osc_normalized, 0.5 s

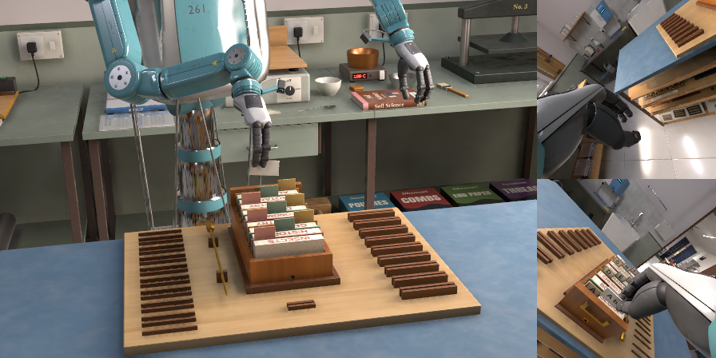R 548 -157 164, 14 -11 -98, 90 -40 17, 0, tips 16 41 124, 21 54 125, 5 53 124. L 423 401 181, 0 0 -100, -100 0 0, 29, tips 15 -25 124, 21 -69 125, 4 -69 125. Base. Camera 1792 -977 690, -77 52 -36, 57 82 -3

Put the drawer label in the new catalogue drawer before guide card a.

[-0.061, 0.031, -0.126, 0.000, 0.000, 0.041, 1.00, 0.000, 0.000, 0.000, 0.000, 0.000, 0.000, 0.000, 0.000, 0.000, 0.000, 0.000, 0.000, 0.000, 0.000, 0.000, 0.39, 0.000, 0.000, 0.000, 0.000, 0.000, 0.000, 0.000, 0.000, 0.000, 0.000, 0.000, 0.000]
